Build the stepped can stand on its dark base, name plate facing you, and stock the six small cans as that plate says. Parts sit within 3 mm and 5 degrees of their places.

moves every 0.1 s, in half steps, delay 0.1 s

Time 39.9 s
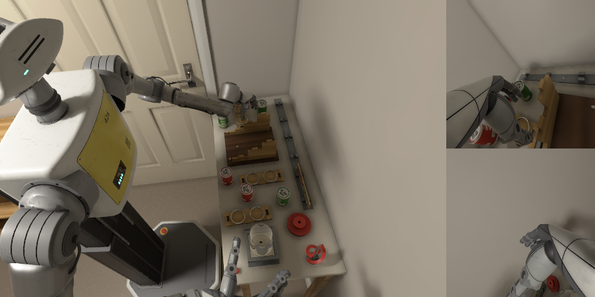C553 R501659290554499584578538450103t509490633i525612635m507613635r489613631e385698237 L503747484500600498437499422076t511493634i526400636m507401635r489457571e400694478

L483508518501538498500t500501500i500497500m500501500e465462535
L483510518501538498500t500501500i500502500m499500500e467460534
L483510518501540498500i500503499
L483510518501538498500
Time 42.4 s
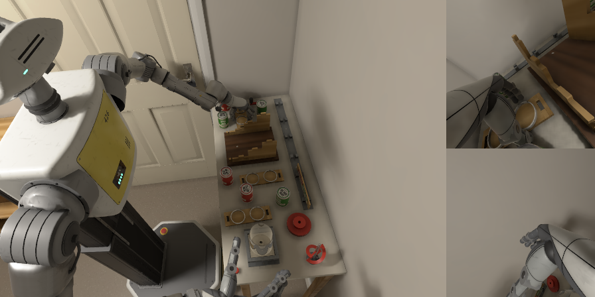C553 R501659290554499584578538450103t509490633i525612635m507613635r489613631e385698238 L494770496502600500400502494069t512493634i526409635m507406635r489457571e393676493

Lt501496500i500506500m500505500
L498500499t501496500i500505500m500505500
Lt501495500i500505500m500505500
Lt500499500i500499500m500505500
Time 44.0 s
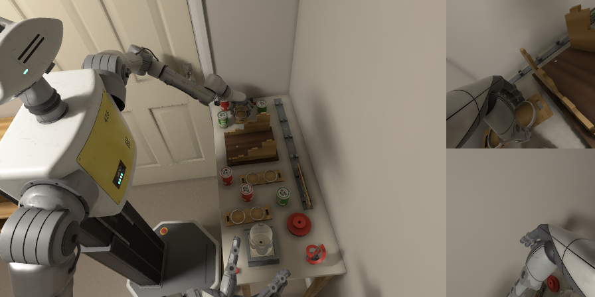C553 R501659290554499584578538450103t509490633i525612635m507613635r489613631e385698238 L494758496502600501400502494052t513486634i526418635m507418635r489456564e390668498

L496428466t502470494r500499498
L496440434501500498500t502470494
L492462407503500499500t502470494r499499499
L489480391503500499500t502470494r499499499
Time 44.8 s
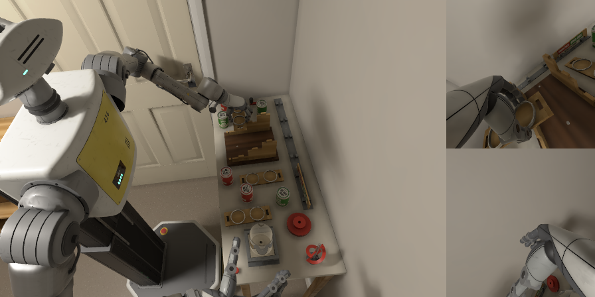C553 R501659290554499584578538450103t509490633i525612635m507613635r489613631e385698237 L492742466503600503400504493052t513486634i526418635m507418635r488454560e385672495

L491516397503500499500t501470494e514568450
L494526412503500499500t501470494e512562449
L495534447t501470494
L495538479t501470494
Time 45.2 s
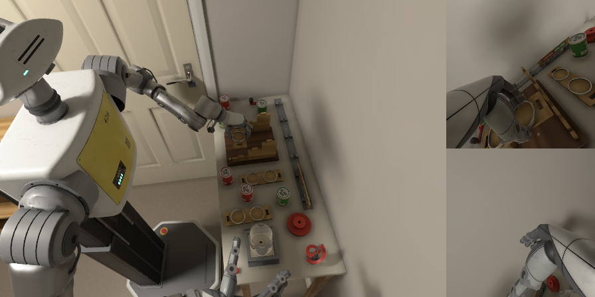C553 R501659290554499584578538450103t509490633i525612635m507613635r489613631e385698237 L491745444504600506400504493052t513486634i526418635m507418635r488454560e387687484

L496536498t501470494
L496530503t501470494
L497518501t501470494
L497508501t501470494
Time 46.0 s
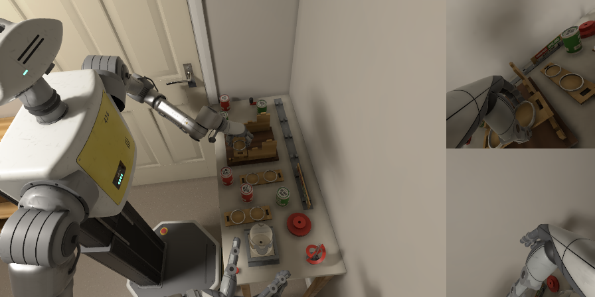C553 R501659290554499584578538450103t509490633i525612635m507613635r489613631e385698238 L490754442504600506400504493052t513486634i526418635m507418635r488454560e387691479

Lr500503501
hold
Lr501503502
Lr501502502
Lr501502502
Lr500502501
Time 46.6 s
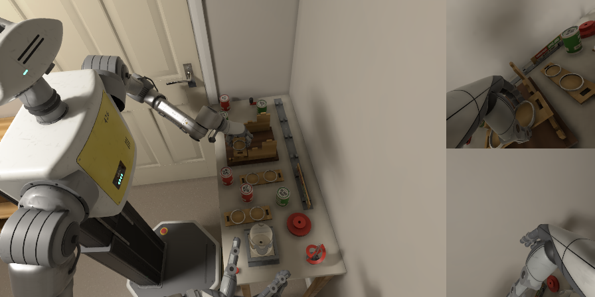C553 R501659290554499584578538450103t509490633i525612635m507613635r489613631e385698238 L490754442504600506400504493052t513486634i526418635m507418636r490459563e387691479

hold
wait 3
L500502500505496498500
L500506500511494497500
L500508500
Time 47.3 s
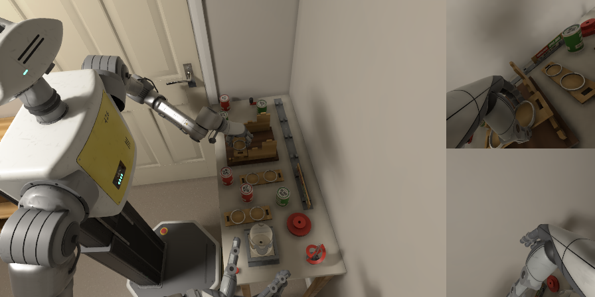C553 R501659290554499584578538450103t509490633i525612635m507613635r489613631e385698238 L491755442504600508400505492052t513486634i526418635m507418636r489459563e387692478

L497506501
L498506499
L498510499
L500512500
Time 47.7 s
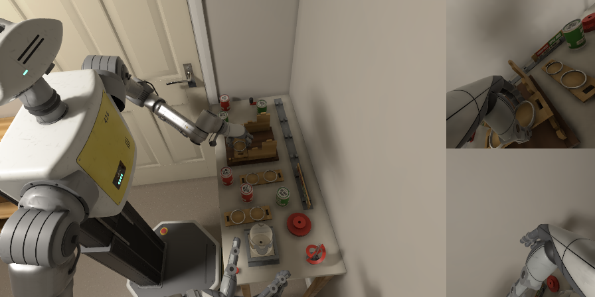C553 R501659290554499584578538450103t509490633i525612635m507613635r489613631e385698238 L491757442505599511401506491052t513486634i526418635m507418636r489459563e386694476

L497510501
L497508501
L497508501
L498506499
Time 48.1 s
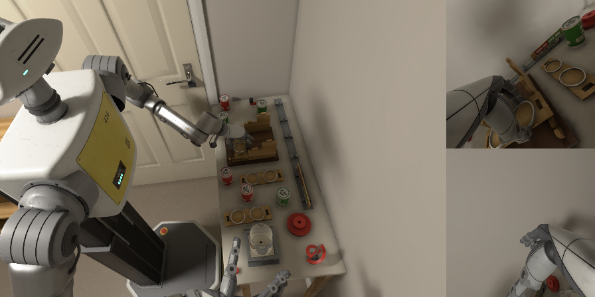C553 R501659290554499584578538450103t509490633i525612635m507613635r489613631e385698238 L491759442505599511401506491052t513486634i526418635m507418636r489459563e386695475

L498504499
hold
hold
hold
L499502502
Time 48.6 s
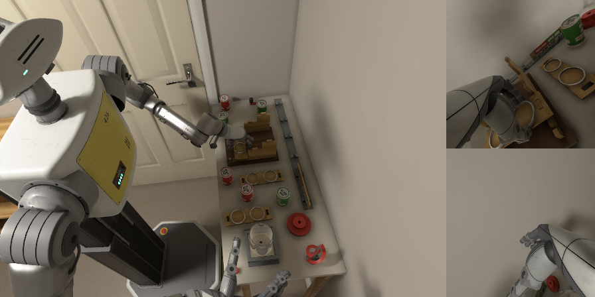C553 R501659290554499584578538450103t509490633i525612635m507613635r489613631e385698238 L491760442505599511401506491052t513486634i526418635m507418636r489459563e386695474

L499506502
L498508499
L498504499
hold
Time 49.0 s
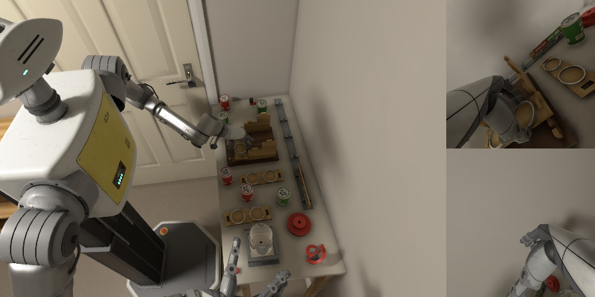C553 R501659290554499584578538450103t509490633i525612635m507613635r489613631e385698238 L491761442505599511401506491052t513486634i526418635m507418636r489459563e386696474

L497504501
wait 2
L497502501t503485499i499508499m500507499
Lt500501500i500501500m500501500
L497500501i500499500m500499500
hold
Lt500499500i500499500m500499500
L498498499t500501500i500499500m500499500
L498490499t499504500i500495500m500495500
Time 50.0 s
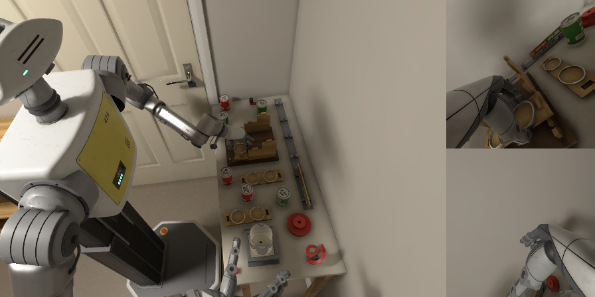C553 R501659290554499584578538450103t509490633i525612635m507613635r489613631e385698238 L491761442505599511401506491056t512488634i526415635m507415636r489459563e386696474

L498482499t499507500i500490500m500490500r500499504
L497474501t499508499i500489500m500489499r500498506
L498466499t499506500i500491500m500490499r500498506e507484520
L501448494500510500500t500502500r500498504e516472534
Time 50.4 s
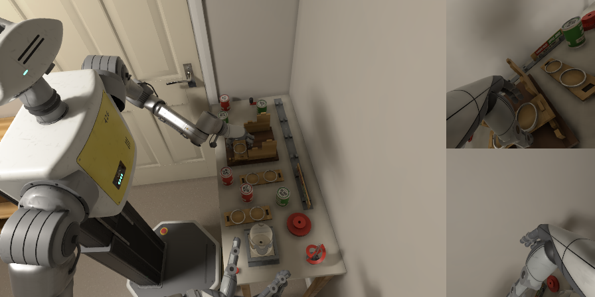C553 R501659290554499584578538450103t509490633i525612635m507613635r489613631e385698238 L491757442505599511401506491074t511496634i526405635m507405635r489458568e386695475

L503434486499520502500e521462546
L505444478497530501500m499500500e527458547
L506466473497534501500r500500501e530458544
L507482472497536501500
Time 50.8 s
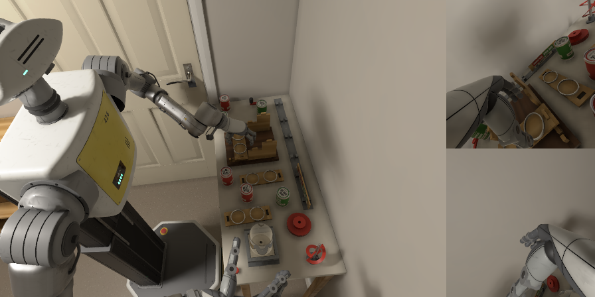C553 R501659290554499584578538450103t509490633i525612635m507613635r489613631e385698238 L492746438506599509400506507079t511497634i526402635m507401635r489457571e390688483

L508490470497538501500
L509496471496538503500
L508500473496536503500
L507502472497536501500
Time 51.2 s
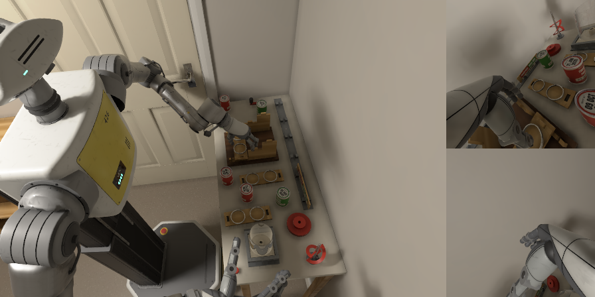C553 R501659290554499584578538450103t509490633i525612635m507613635r489613631e385699237 L494745432507600506406504533079t511497634i526402635m506401635r489457571e397680490

L507502472497538501500
L507502472496538503500
L508502473496536503500
L508504473496536503500
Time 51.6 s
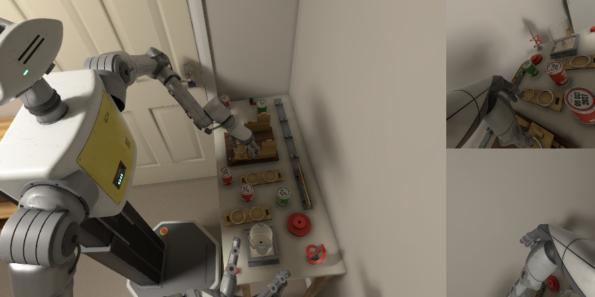C553 R501659290554499584578538450103t509490633i525612635m507613635r489613631e385698237 L495746426507600503418504557079t511497634i526402635m506401635r489457571e407673495

L508504473498536504500
L508502470499538502500
L509502471499538502500
L508504473498536504500
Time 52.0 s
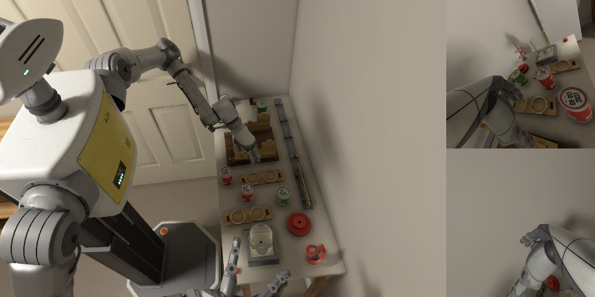C553 R501659290554499584578538450103t509490633i525612635m507613635r489613631e385699238 L497747419506600500437504577079t511497634i526402635m506401635r489457571e420666497

L508504473498536504500
L508504470498536504500
L508504470500536504500
L508506470500538504500
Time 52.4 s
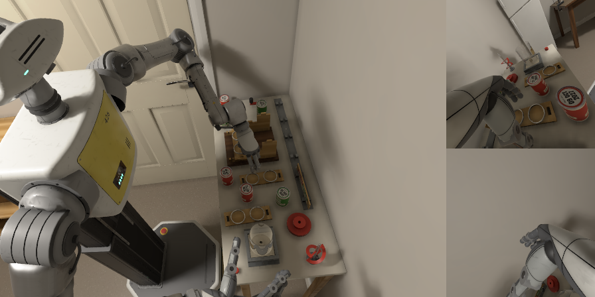C553 R501659290554499584578538450103t509490633i525612635m507613635r489613631e385699238 L499748414503600498459503591079t511497634i526402635m506401635r489457571e437657496

L509508471501536503500
L508514473501534503500
L506522476501530503500
L502532483499520502500e555494462
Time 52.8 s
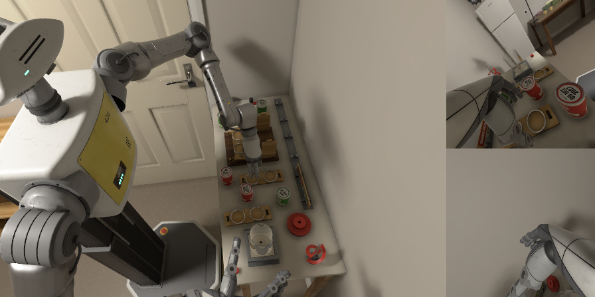C553 R501659290554499584578538450103t509490633i525612635m507613635r489613631e385699238 L501751408501600498483503599079t511497634i526402635m506401635r489457571e455648490

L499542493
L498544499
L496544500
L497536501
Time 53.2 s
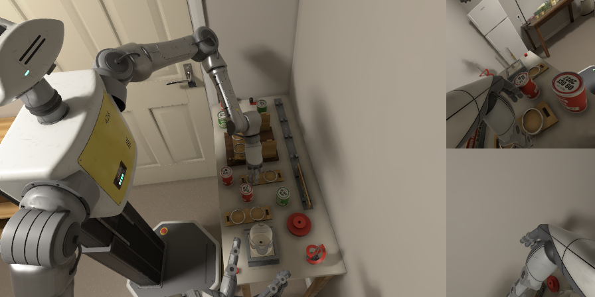C553 R501659290554499584578538450103t509490633i525612635m507613635r489613631e385698237 L502760406500600497489503599079t511497634i526402635m506401635r489457571e462650484

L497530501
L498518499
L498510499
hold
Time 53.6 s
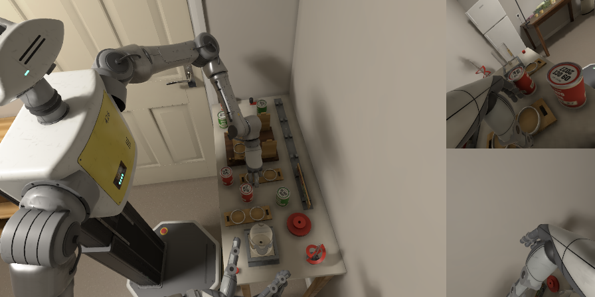C553 R501659290554499584578538450103t509490633i525612635m507613635r489613631e385698237 L502766406500600497489503599079t511497634i526402635m506401635r489457571e462655482

hold
hold
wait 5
L498490499
L498480499
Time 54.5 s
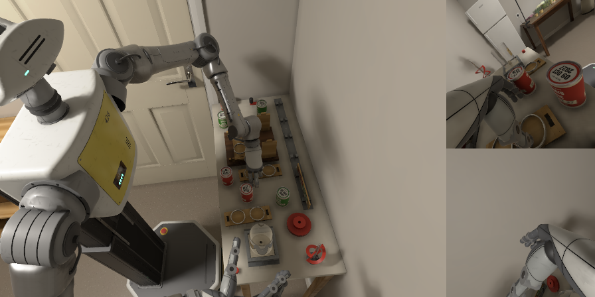C553 R501659290554499584578538450103t509490633i525612635m507613635r489613631e385698237 L502766406500600497489503599079t511497634i526402635m506401635r489457571e462655482

L498466499
L496454498
L497440501
L496436503e499456518
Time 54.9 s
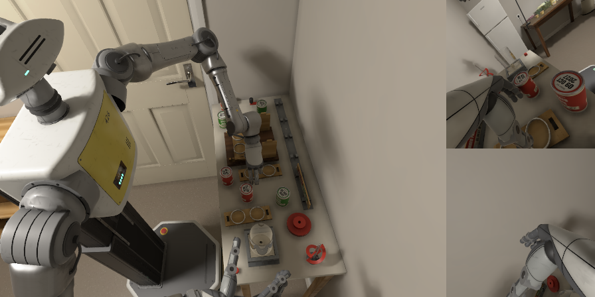C553 R501659290554499584578538450103t509490633i525612635m507613635r489613631e385698237 L502758406500600497489503599079t511497634i526402635m506401635r489457571e461651484

L496450516
L494472531
L494504536
L495530529502500501500
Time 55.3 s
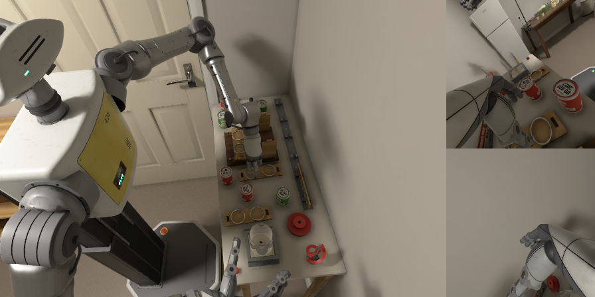C553 R501659290554499584578538450103t509490633i525612635m507613635r489613631e385699237 L501750411501600497489503599079t511497634i526402635m506401635r489457571e459643488

L496550516
L498554504
L498550499
L498540499
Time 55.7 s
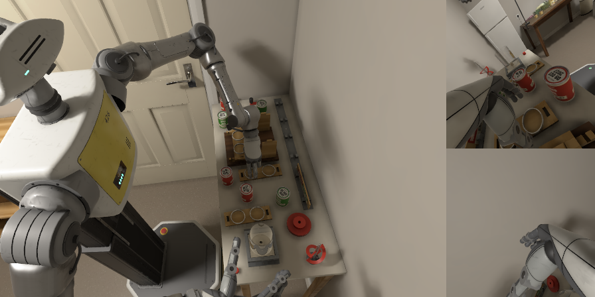C553 R501659290554499584578538450103t509490633i525612635m507613635r489613631e385699237 L501760414500600498489502599079t511497634i526402635m506401635r489457571e459648487

L497526501
L497512501
hold
hold
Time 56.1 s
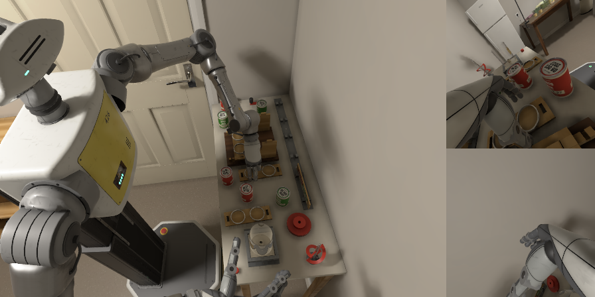C553 R501659290554499584578538450103t509490633i525612635m507613635r489613631e385698237 L501765414500600498489502599079t511497634i526402635m506401635r489457571e459653485

hold
L498510499498500499500t501496500i500504500m500504500
L498520499t501495500i500505500m500505500e503516490
L497526501t501495500i500505500m500505500
L499524502t501495500i500505500m500505500
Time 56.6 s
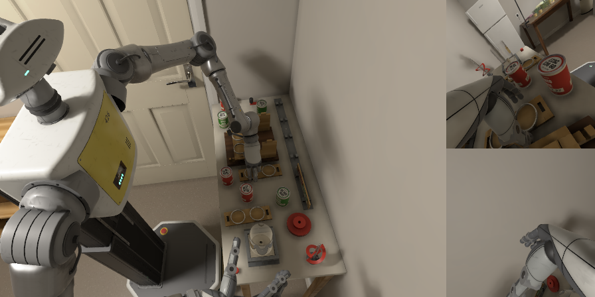C553 R501659290554499584578538450103t509490633i525612635m507613635r489613631e385699237 L501769414500600497489503599070t512492634i526406635m506406635r489457571e459656484

L497518501t501495500i500505500m500505500
L498510499t501495500i500505500m500505500
L498504499t501495500i500505500m500505500
Li500505500m500505500
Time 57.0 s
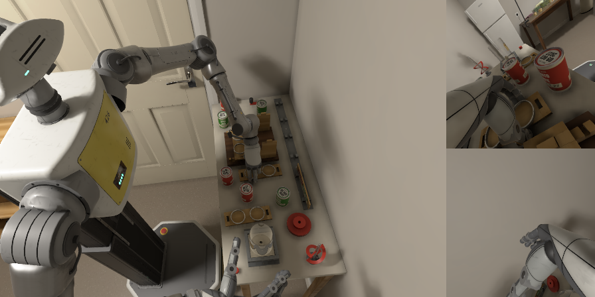C553 R501659290554499584578538450103t509490633i525612635m507613635r489613631e385699237 L501771414500600497489503599061t512489634i526412635m506411635r489457571e459658483

Lt501495500i500505500m500505500
Lt500499500i500505500m501505500
Lt500493500i499502500m500502500
Lt501481498i499507499m500506498r500500497
Lt502470495i499511498m500510497
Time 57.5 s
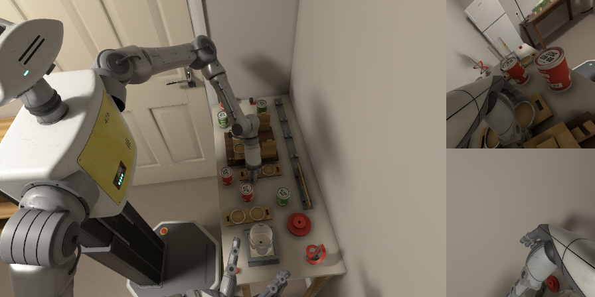C553 R501659290554499584578538450103t509490633i525612635m507613635r489613631e385699237 L501772414500600498489502599056t512489634i526416635m507416635r489457571e459658483

L498500499t502469495i499513498m500512497r500500497
L496494498t503468494i499515498m500514497r500500497
L496484498t502469494m499514497r500500497
L498470499t502470494r500500497
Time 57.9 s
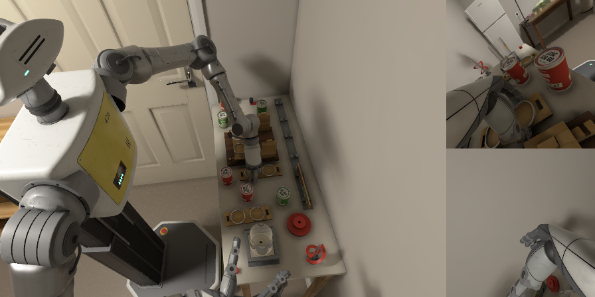C553 R501659290554499584578538450103t509490633i525612635m507613635r489613631e385699237 L501771414500600497489503599052t513485634i526416635m507416635r489457568e459658483

L498454499t502470494r500499497
L497442501t502470494i498516497r500499497e505454516
L497434501t502470494r500499497
L497428501t502470494m500514496
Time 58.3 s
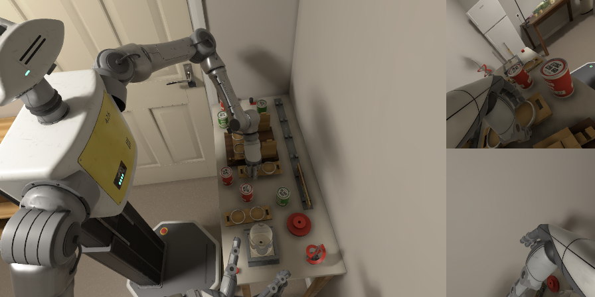C553 R501659290554499584578538450103t509490633i525612635m507613635r489613631e385698237 L501763414500600497489503599052t513485634i526417636m507416635r489456563e459651486

L496426498t502470494i498515497r500499498
L496422498t502470494
L498418499t502470494r500498499
L500416504500490500500t502470494e482442524
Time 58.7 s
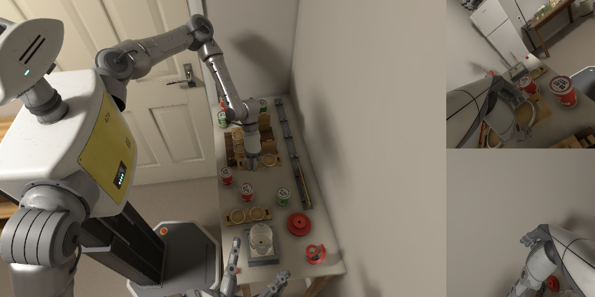C553 R501659290554499584578538450103t509490633i525612635m507613635r489613631e385698237 L501748414500600497489503599052t513485634i526417635m507416635r489455561e458640490

L500420512498480499500t502470494e475446525
L499436518498472499500t502470494
L499454522498466499500t502470493
L501470523498464499500t502470493
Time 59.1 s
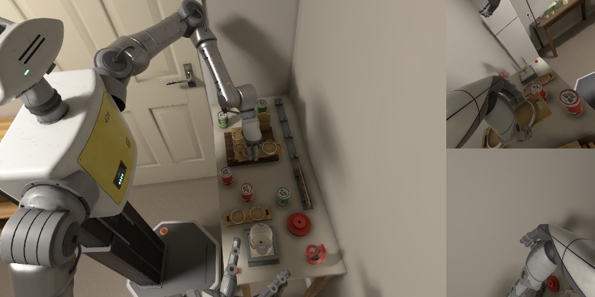C553 R501659290554499584578538450103t509490633i525612635m507613635r489613631e385698238 L502731416501600497477503597052t513485634i526417635m507417635r489453560e452629496

L501480523501464498500t502470494
L501484523501462498500t502470494
L501488523499462497500t502470494
L503490524499464497500t502470494
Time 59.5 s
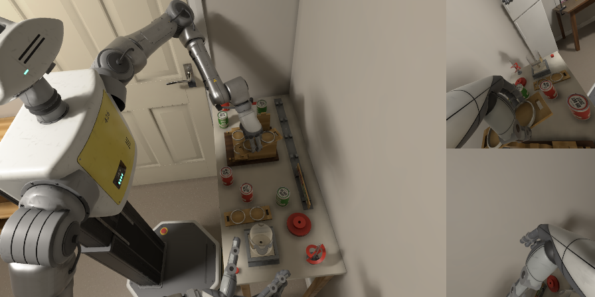C553 R501659290554499584578538450103t509490633i525612635m507613635r489613631e385698238 L502726421502600498452503588052t513485634i526417635m507416635r489453560e440633502

L502492522499464497500t502470494
L502492522501464498500t502470494
L502494522501464498500t502470494
L504496523501464498500t502470494
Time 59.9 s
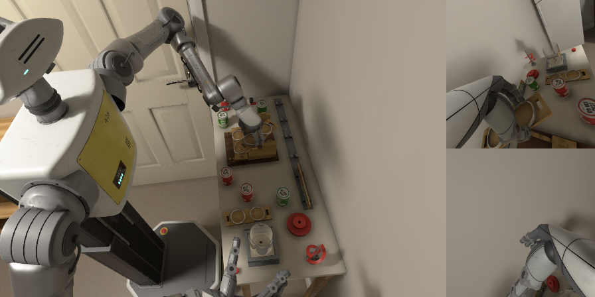C553 R501659290554499584578538450103t509490633i525612635m507613635r489613631e385698237 L503724427504600499428503569052t513485634i526417635m507416635r489453560e427641504

L503498524501462498500t502470494
L503498524502462496500t502470494
L501498523502464496500t502470494
L501500523501464498500t502470494
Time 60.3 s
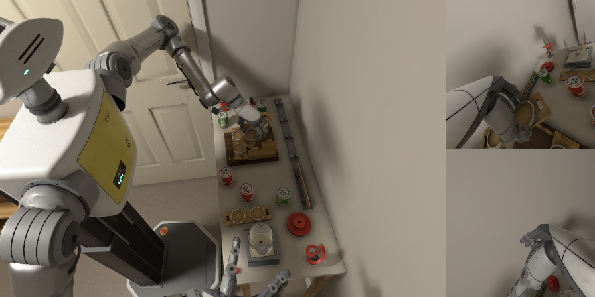C553 R501659290554499584578538450103t509490633i525612635m507613635r489613631e385698238 L504724432505600501414504550052t513485634i526417635m507416635r489453560e422647504

L502502522501464498500t502470494
L503506520503464499500t502470493e489534491
L502508522503464499500t502470493e492534489
L504514523503464499500t502470494e493538487
